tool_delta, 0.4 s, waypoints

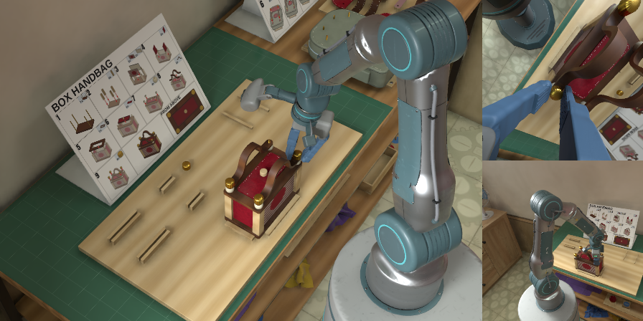R 121 1241 1075, -16 99 4, -96 -16 23, 21. Camera 1404, 0 76 65, 100 0 0

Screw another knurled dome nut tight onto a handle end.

R494497500500486589480
